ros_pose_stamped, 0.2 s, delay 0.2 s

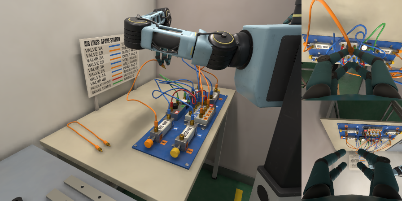R 398 -229 462, 32 56 -77, -87 50 0, 26, tips 19 -21 131, 19 21 131, -19 21 131, -19 -21 131. L 440 356 289, -4 -8 -100, 87 -48 0, 7, tips 18 10 129, 19 -13 130, -19 -4 129, -19 5 130. Base. Camera -508 477 495, 91 -4 -40, -5 -100 -2
right_pose: {position: {x: 0.3978, y: -0.2287, z: 0.4615}, orientation: {x: -0.471, y: 0.814, z: 0.173, w: 0.294}}
right_gripper: {position: 0.0262}
right_thumb: {thumb_x: 0.0187, thumb_y: -0.0209, thumb_z: 0.1307}
right_index: {index_x: 0.0186, index_y: 0.0214, index_z: 0.1307}
right_middle: {middle_x: -0.0186, middle_y: 0.0208, middle_z: 0.1307}
right_ring: {ring_x: -0.0186, ring_y: -0.0210, ring_z: 0.1305}
left_pose: {position: {x: 0.4400, y: 0.3565, z: 0.2886}, orientation: {x: 0.861, y: 0.507, z: -0.038, w: 0.025}}
left_gripper: {position: 0.0065}
left_thumb: {thumb_x: 0.0184, thumb_y: 0.0096, thumb_z: 0.1291}
left_index: {index_x: 0.0186, index_y: -0.0132, index_z: 0.1300}
left_middle: {middle_x: -0.0186, middle_y: -0.0044, middle_z: 0.1295}
left_ring: {ring_x: -0.0186, ring_y: 0.0046, ring_z: 0.1298}
base: {forward: 0.0000, left: 0.0000, turn_left: 0.000}

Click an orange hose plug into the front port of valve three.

right_pose: {position: {x: 0.3974, y: -0.2290, z: 0.4616}, orientation: {x: -0.470, y: 0.814, z: 0.173, w: 0.294}}
right_gripper: {position: 0.0265}
right_index: {index_x: 0.0186, index_y: 0.0212, index_z: 0.1306}
right_middle: {middle_x: -0.0186, middle_y: 0.0200, middle_z: 0.1305}
right_ring: {ring_x: -0.0186, ring_y: -0.0211, ring_z: 0.1305}
left_pose: {position: {x: 0.3638, y: 0.2315, z: 0.2828}, orientation: {x: 0.903, y: 0.415, z: 0.097, w: -0.046}}
left_gripper: {position: 0.0000}
left_thumb: {thumb_x: 0.0184, thumb_y: -0.0188, thumb_z: 0.1106}
left_index: {index_x: 0.0186, index_y: 0.0298, index_z: 0.0950}
left_middle: {middle_x: -0.0186, middle_y: 0.0352, middle_z: 0.0926}
left_ring: {ring_x: -0.0186, ring_y: -0.0353, ring_z: 0.0928}
